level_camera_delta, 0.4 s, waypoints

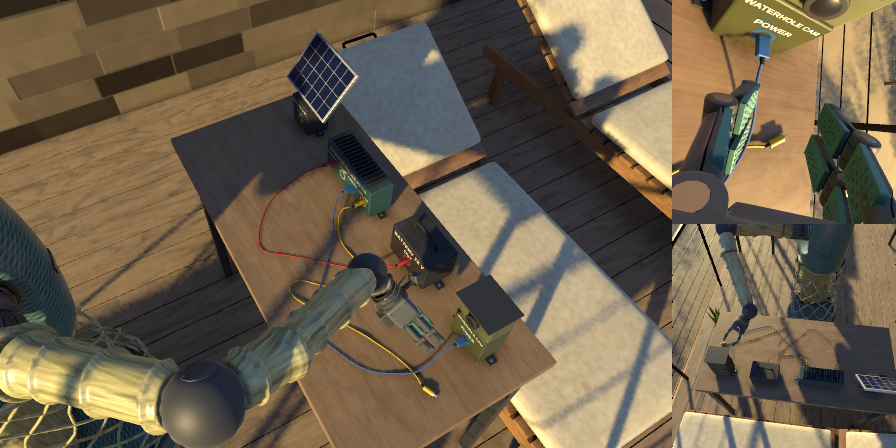R 216 1145 522, 62 74 -26, 24 -49 -84, 52. Base. Camera 1277, 1 81 59, 100 -1 0

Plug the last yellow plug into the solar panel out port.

R487503479527544492500 B500500500
